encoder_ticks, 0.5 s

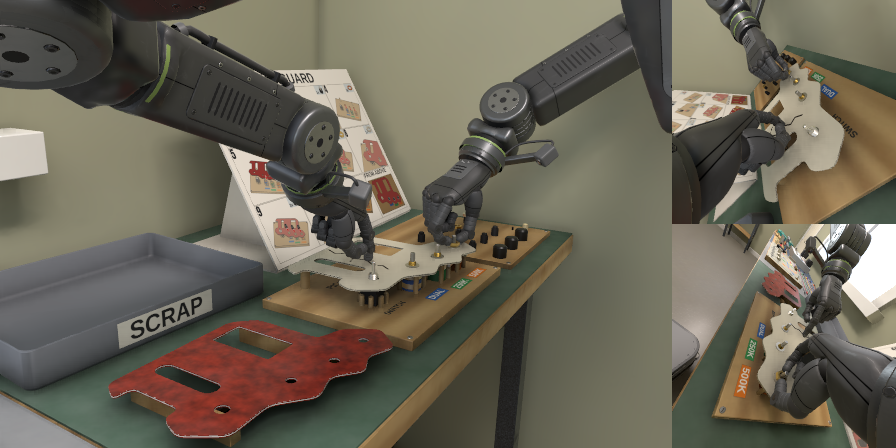R joints 86 45 -120 95 131 -31 -72, 465 -124 30, 0 7 -100, 2 100 7, 3, tips 15 28 90, 15 51 91, 6 37 60, -8 34 53, -18 33 48. L joints 73 43 -103 107 55 -31 9, 473 59 35, 14 0 -99, -38 92 -5, 0, tips 27 -66 80, 24 -92 102, 5 -33 54, -8 -32 50, -19 -32 46. Torso joints 793. Base. Camera -68 461 273, 78 -57 -26, -59 -81 1
3028,2556,677,3124,3543,1690,1229,3,15,28,90,15,51,91,6,37,60,-8,34,53,-18,33,48,2877,2534,873,3268,2677,1691,2153,0,27,-66,80,24,-92,102,5,-33,54,-8,-32,50,-19,-32,46,793,0,0,2048

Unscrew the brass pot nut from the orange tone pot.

2974,2342,757,2814,3565,1149,676,0,15,33,88,16,47,89,5,37,57,-8,34,51,-18,33,46,2879,2518,863,3254,2678,1666,2151,0,27,-66,80,24,-73,106,5,-33,54,-8,-32,49,-18,-32,46,791,0,0,2048
